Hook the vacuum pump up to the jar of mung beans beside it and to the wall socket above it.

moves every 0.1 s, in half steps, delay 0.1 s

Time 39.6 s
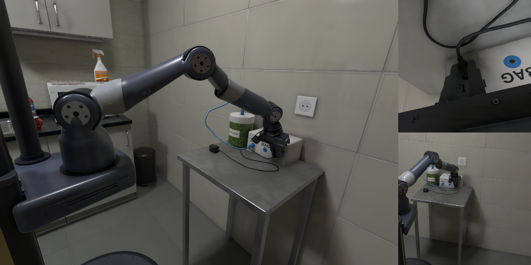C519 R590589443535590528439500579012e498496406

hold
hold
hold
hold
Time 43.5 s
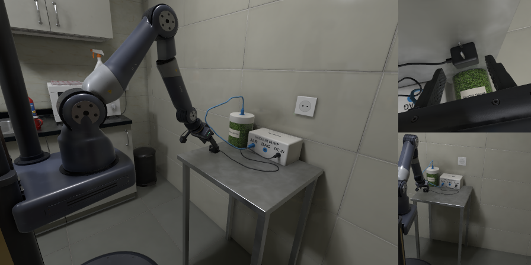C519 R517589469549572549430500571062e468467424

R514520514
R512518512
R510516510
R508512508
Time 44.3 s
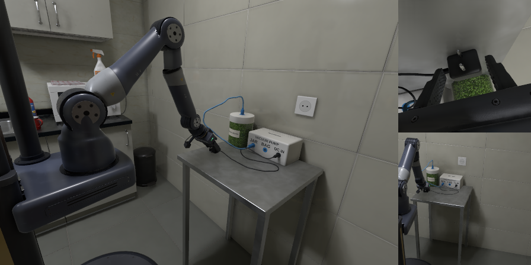C519 R522595473550572549430500572062e471473427

R500498500500500500460
R498498498500500500460
R498498498502500500460
R500498498502500500490
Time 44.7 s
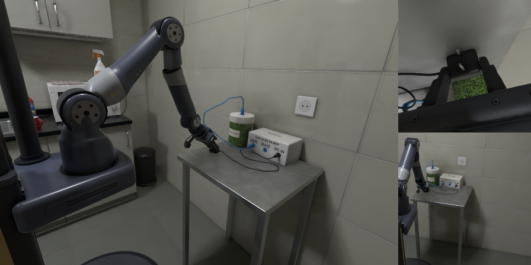C519 R521595473550572549430499572045e471473427

R500498498500500500490
R500498498500500500490
hold
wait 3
R490492492
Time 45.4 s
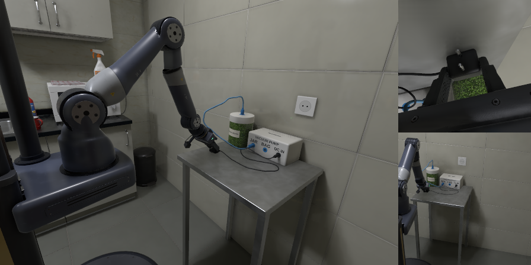C519 R522595473550572549430499572045e472473427

R480486480
R467474460498500500500
R461466441496500500500
R465464419490504500500
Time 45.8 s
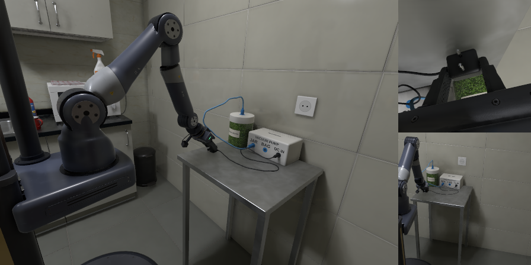C519 R517591467550572548430500572045e468467423

R474464398484506502500
R490468386478508504500
R506474384474506504500
R524482386468502506500
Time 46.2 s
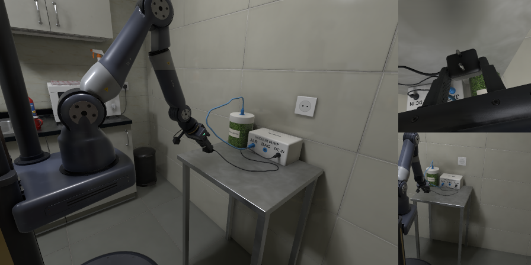C519 R512584445550578537433508574045e463456409

R534490389466500511500
R531496422474498510500
R519498460486498506500
hold
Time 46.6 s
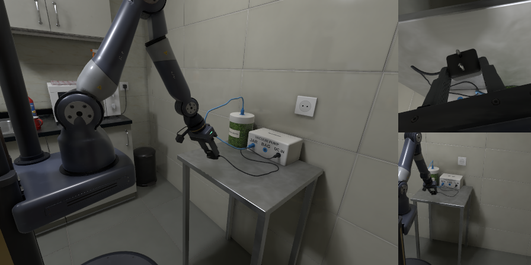C519 R518582426545587520432518571045e462453401

hold
R500498498
R500498498
hold
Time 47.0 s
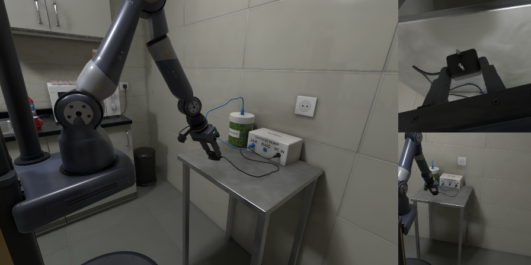C519 R518582426544588519432519571045e462453401

hold
hold
R506500494494496502500
R516500486488488506500
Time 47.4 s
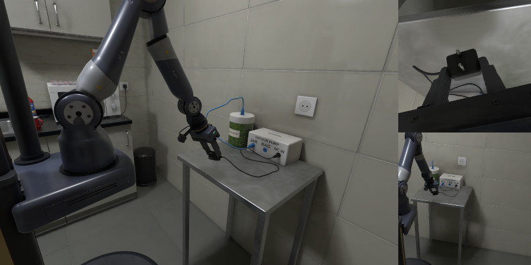C519 R519582425543588518431519570045e462454401

R530502474478478512500
R541502463472472518500
R551506455476468524500
R553508453484466530500
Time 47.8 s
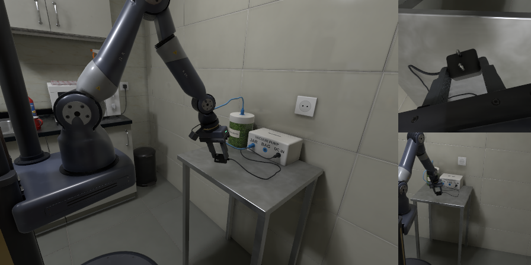C519 R527583418528595510416520551045e468456398

R553508455498466532500
R553508459510466532500
R553506463524462528500
R552504467536460523500
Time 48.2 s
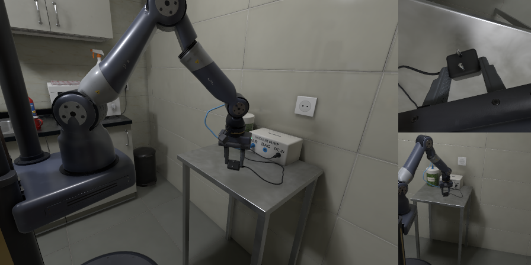C519 R540585409502598520404496527045e482466390

R548504471542460513500
R548502473546460505500
R544500475548462499500
R542502477548464493500
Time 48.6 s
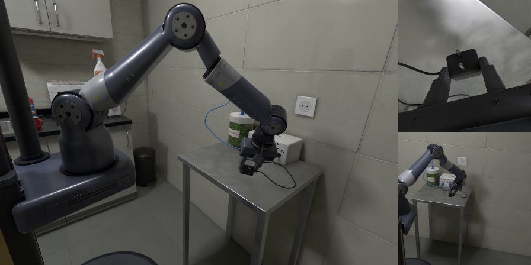C519 R550586403485586549401487494045e494481378

R536512481544468487500
R528524486538474485500
R516530492524484490500
R504528496
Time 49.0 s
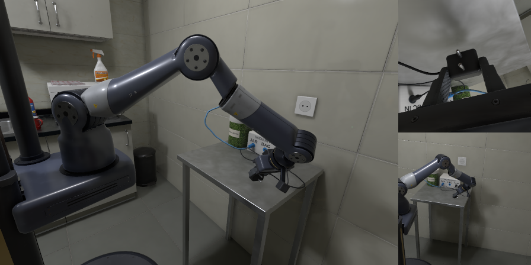C519 R557590399481572567404500472045e501497370

R498516500
hold
hold
R498498502
hold
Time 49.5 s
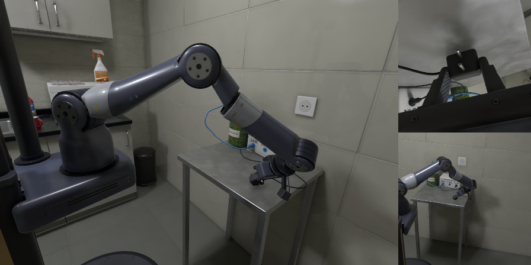C519 R557593400481572567404500472045e502499369

hold
hold
R498498502
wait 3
R496502500
R496508498
R496510498
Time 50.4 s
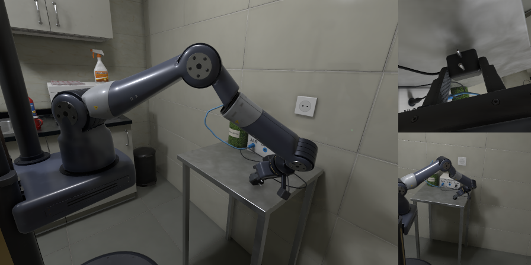C519 R557593400481572567404500472045e502499370

R498508500498500500520
R498504500
hold
hold
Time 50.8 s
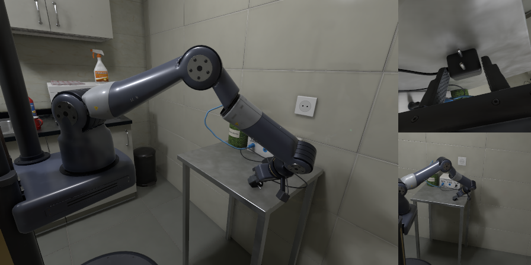C519 R557595400481572566404500473056e502500370

hold
hold
R498496502492500498500
R498496502482500494500
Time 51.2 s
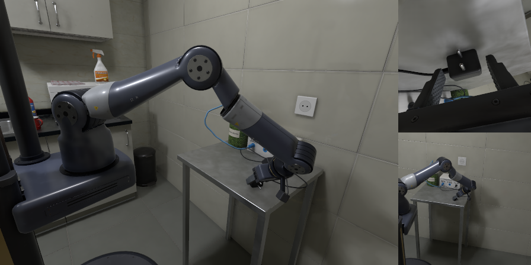C519 R556595400481573566404499473065e502500370

R498494502466500489503
R498492502452500485500
R498488502444498485500
R498488502442498487500
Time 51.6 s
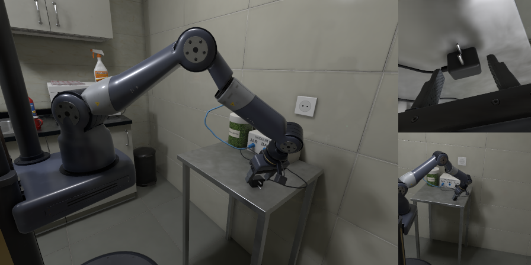C519 R556594400489592538404500472068e497487380

R498488502440500487500
R498488502440500489500
R498488504442498487503
R498492506442498485500
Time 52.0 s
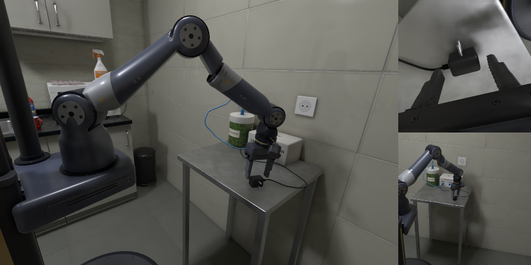C519 R556591401498600495404496473068e492480394

R498494508442498481500
R498494510444498479500
R496494512444498479500
R496496512444498479500
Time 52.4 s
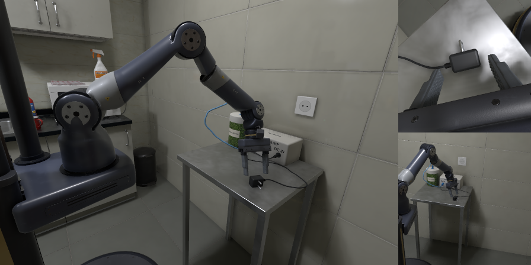C519 R556590404512588454404499473071e490483409

R496496512444498481500
R494494514446498483500
R496494512460500487500
R498496506476500492500
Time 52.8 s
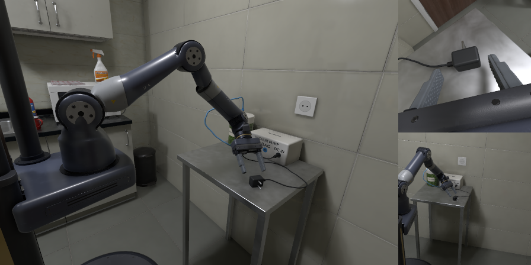C519 R555590407521563426404500473071e490493422

R498498502488500496500
hold
hold
hold
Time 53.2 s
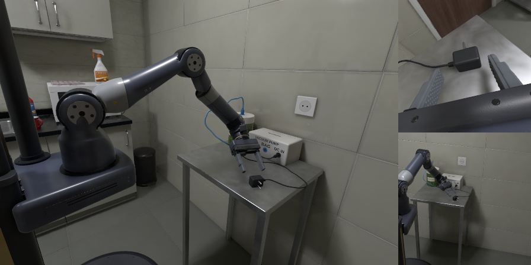C519 R555590407522559422404500473071e490495423

hold
R498498498
R498498496
R500500496
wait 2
R498498498
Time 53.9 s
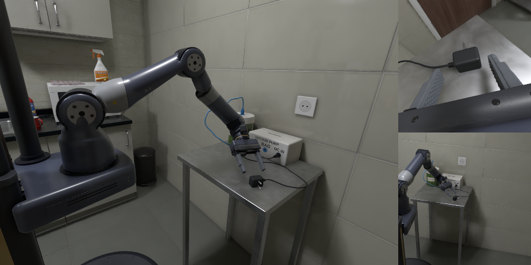C519 R555590407522559422404500473071e490495423

R498498498500500500491
R498504494498504500500
R496510488498506500500
R500516480
R502518476500502500500
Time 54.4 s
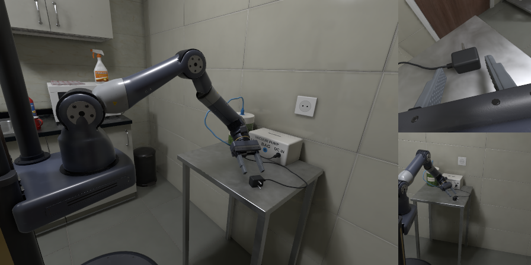C519 R555592405520558421403500475062e491497423

R504516476
R502510482
R500504490
hold
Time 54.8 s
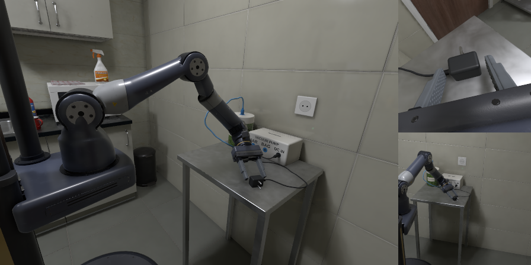C519 R555595401520558421403500476062e493499421

hold
R500498500500500500460
R500498500500500500460
R498500498500500500460
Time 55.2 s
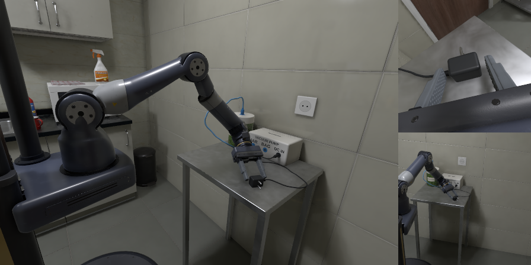C519 R556595401520558421403500476052e493499421

R498500498500500500460
R498498498500500500490
R498498498500500500490
R498498498500500500490
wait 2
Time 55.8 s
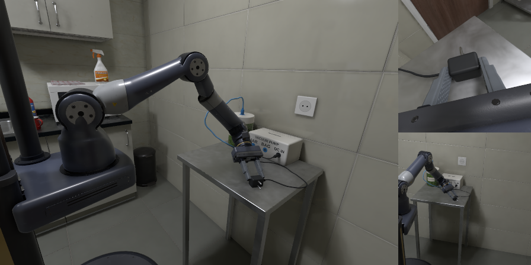C519 R556595401520558421403500476045e493499421

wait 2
R498486502
R498468506
R502442512498496500500
R510424514494488502500
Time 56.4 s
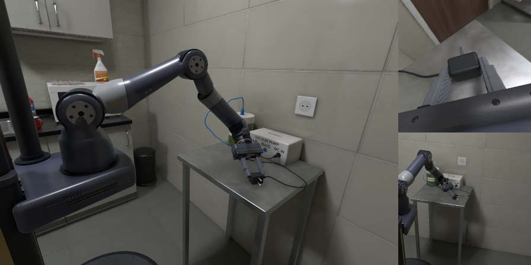C519 R556590402520558421403499475045e492497421

R526424514486472504500
R542432515478456506500
R548446515472450508500
R550454515470450508500
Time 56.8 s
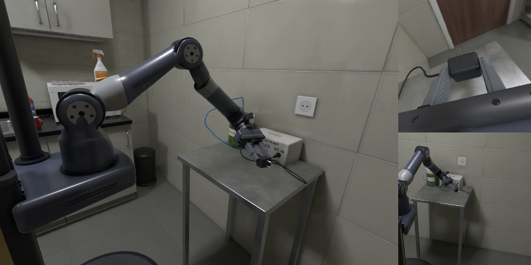C519 R564574406541548422415489449045e487488421

R548460517468450510500
R546460523466450511500
R544458527466452511500
R542458529464454511500
